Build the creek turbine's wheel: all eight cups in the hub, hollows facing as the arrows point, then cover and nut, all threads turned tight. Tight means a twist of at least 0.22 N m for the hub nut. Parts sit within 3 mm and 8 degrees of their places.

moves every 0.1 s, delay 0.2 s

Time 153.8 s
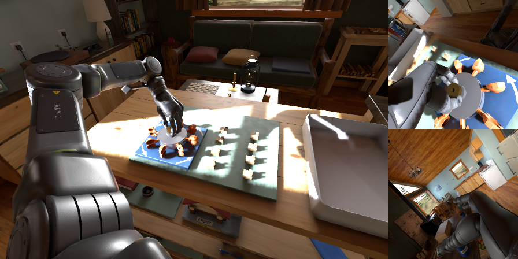C540 R619481218573509568568477430096t515488623i521606624m504606625r487607622l472604602e557501128 L469610385499600500445500583025t517472624i524432625m505431625r490459562l479460556e426541343 E549538

L502498500500522500500
L502498500500522500500t500475491i498513497m501514495r499500497l500500498
L502498500500521500500t500472489i498515496m500516494
L502498499500521500500m500516494r500499498l500499498
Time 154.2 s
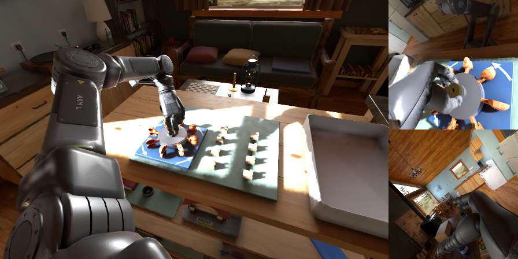C540 R619481218573509568568476430096t515488623i521606624m504606625r487607622l472604602e558501128 L470610385499600500471500596025t517472624i524432625m505431625r491459559l479459554e435539346 E549538

L502498499500521500500t499475491i498513496m500515494r500499498l500499498
L502498499500522500500t500472489i498514495
L502498499501522501500m500516494r500499499
L502498499501522501500i498514496r500498499
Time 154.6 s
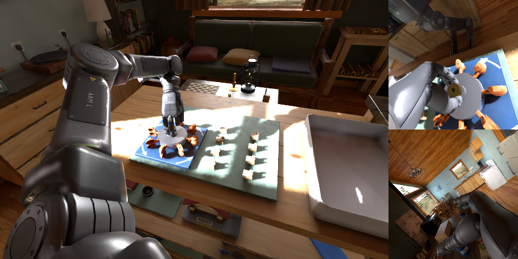C540 R619481218573509568568476430096t515488623i521606624m504606625r487607622l472604602e558501128 L470610385500600500507500600025t516472624i524433625m506431625r490459556l478458551e440538347 E549538

L502498499500521500500
L502498499500521500500
L502498499500521500500
L501498498500519500500
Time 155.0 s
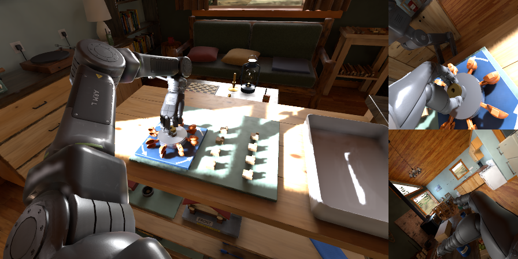C540 R619481218573509568568477430096t515488623i521606624m504606625r487607622l472604602e558502128 L470610385500600501533499594025t516472624i524433625m506431625r490457556l478458551e443536348 E549538

L502499498500517500500e496504500
L502498498500514500500e491513501
L501498498500508500500
hold
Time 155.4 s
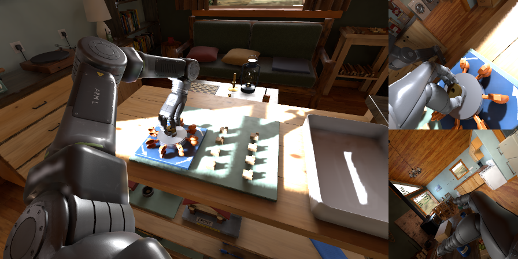C540 R620482218573509568568477430096t515488623i521606624m504606625r487607622l472604602e558502128 L470611385500600501559500580025t516472624i524433625m506431625r490457556l478458551e442538348 E549538

hold
L501499499500500500500
hold
Lt499472489i498513496
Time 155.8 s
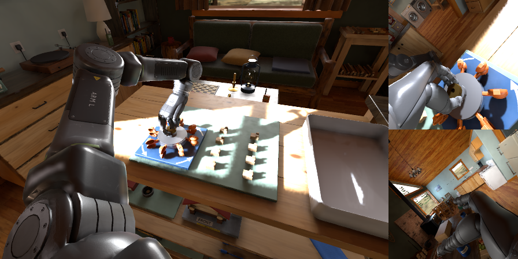C540 R620482218573509568568477430096t515488623i521606624m504606625r487607622l472604602e558502128 L470610385500600500562500579025t516472624i524433625m506431625r490457556l478458551e442539348 E549538

hold
hold
L501498498501491500500t499485496i499507498m500508497
L501498498501481500500t501500500i500500501m500501500e502495500
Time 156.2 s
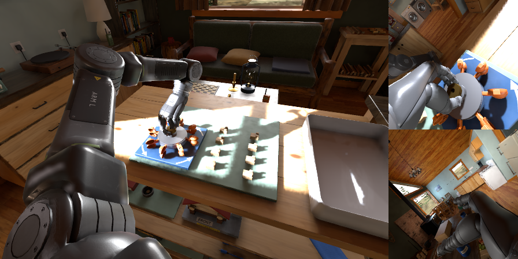C540 R619482218573509568568477430096t515488623i521606624m504606625r487607622l472604602e558502128 L470610385500600500562500578025t516472624i524433625m506431625r490457556l478458551e442539348 E549538

L501498498500468500500t501501500i500499500m500499500e503494500
L501498499500458500500t501501500i500498500m500498500
L500499500500453500500t501501500i500498500m500498500
L499500500500452500500t501502500i499498500m500498500
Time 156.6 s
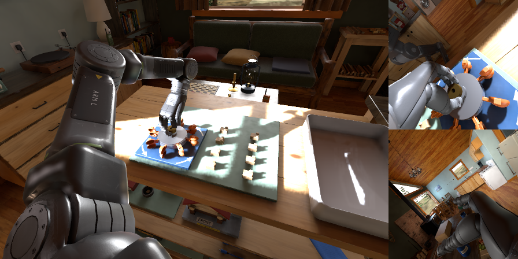C540 R620482218573509568568477430096t515488623i521606624m504606625r487607622l472604602e558502128 L470610385499600501532500595030t516475624i525431626m506430626r490457556l478458551e442538348 E549538

L499499500500452500500t501503500i499497500m500497500
L499499500500452500500t500503499m500499499
L500499499500452500500i500499500r500502504l500501503
L500499499500452500500t499501500m500501500
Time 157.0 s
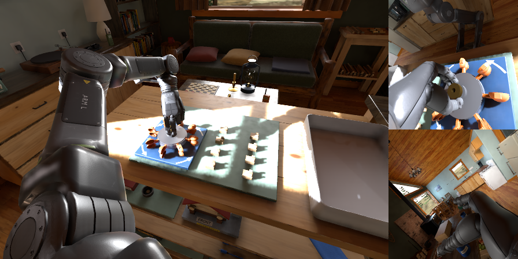C540 R619482218573509568568476430096t515488623i521606624m504606625r487607622l472604602e558501128 L469610385499600500454499589036t516478624i524427626m506426626r490457556l478458551e429542344 E549538

L500499499500453500500r500501504l500501504
L501500498500452500500r500500502l500500501
L502500499500452500500l501501501
L502499500500455500500
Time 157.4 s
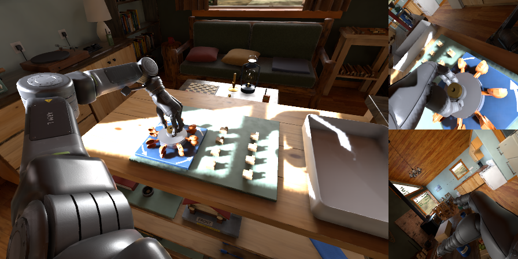C540 R619481218573509568568477430096t515488623i521606624m504606625r487607622l472604602e558501128 L469610385499600500408499538037t516479624i524428626m506427626r490459560l478460555e409558333 E549538

L501499500500471500500
hold
L501500500r500500502l500500502
Lr500502503l500500503
